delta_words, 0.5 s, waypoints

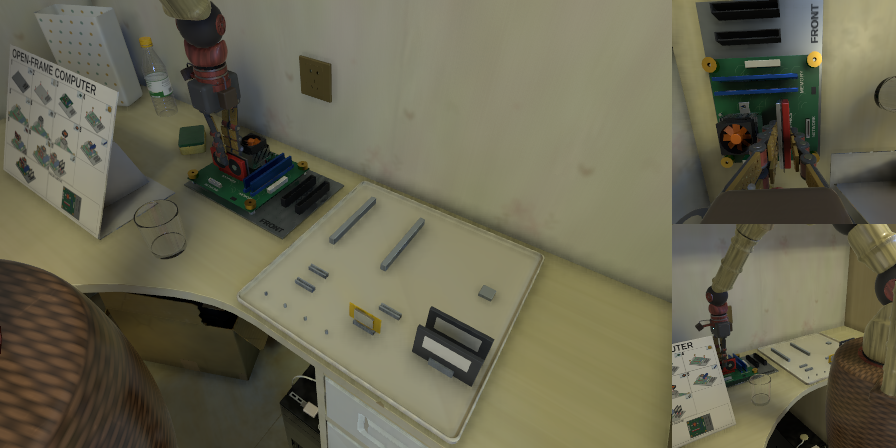R -246 515 789, -1 100 0, -59 0 -81, 17. Base. Camera 1379, 0 68 73, 100 0 0

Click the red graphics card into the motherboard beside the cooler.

R near 1 tipaway 0 open 11 B500500500
